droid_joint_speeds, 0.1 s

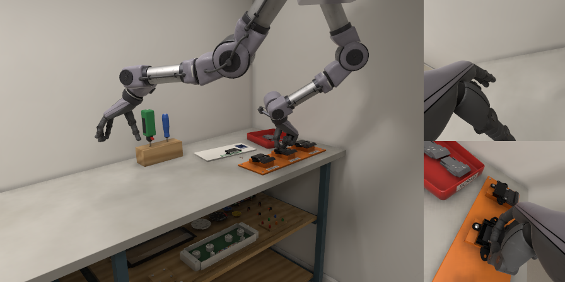R joints -33 4 91 -15 -77 148, 101 -373 843, 18 8 -98, -74 -64 -19, 0, tips 15 39 108, 21 52 109, 5 44 64, -12 42 57, -28 39 52. L joints 29 -15 55 160 49 -169, 623 5 996, 0 0 -100, -100 0 0, 96, tips 15 12 123, 26 -105 124, 5 -106 125, -16 -106 122, -40 -102 103. Torso joints 788. Base. Camera 114 1005 1298, 19 -94 -29, -98 -19 -3

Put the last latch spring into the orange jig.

[0.03, -0.01, -0.09, -0.02, 0.06, 0.01, 1.00, 0.000, 0.000, 0.000, 0.000, 0.000, 0.000, 0.000, 0.000, 0.000, 0.000, 0.000, 0.000, 0.000, 0.000, 0.000, 0.00, 0.00, 0.00, 0.00, 0.00, 0.00, 0.00, 0.000, 0.000, 0.000, 0.000, 0.000, 0.000, 0.000, 0.000, 0.000, 0.000, 0.000, 0.000, 0.000, 0.000, 0.000, 0.000, 0.000, 0.000, 0.00]
